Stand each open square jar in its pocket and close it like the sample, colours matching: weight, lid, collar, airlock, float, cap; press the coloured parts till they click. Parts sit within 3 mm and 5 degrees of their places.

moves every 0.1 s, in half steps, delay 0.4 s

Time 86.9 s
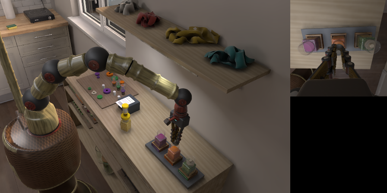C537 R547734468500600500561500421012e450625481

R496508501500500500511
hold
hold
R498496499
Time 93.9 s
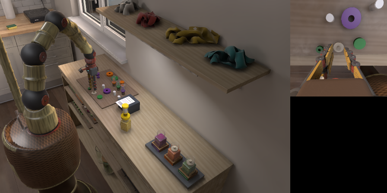C537 R410761623500600500561500420032e387612557

R499526497500500500476
R499518497
R499512496
R501502498
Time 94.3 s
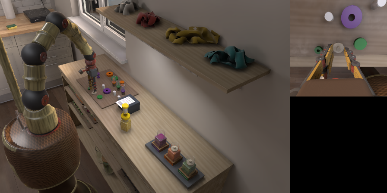C537 R409764623500600500561500420032e387614559

hold
R501496498
hold
hold
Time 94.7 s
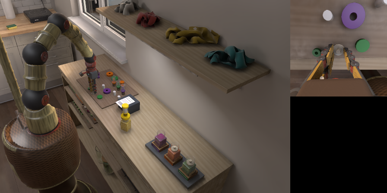C537 R409768623500600499561500420026e388616561

hold
hold
R501480496
R502464494
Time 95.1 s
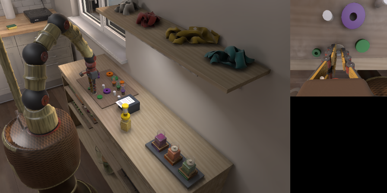C537 R409768623500600499561500420013e388617561

R509446492
R516442484500500500500
R526442477
R535448470
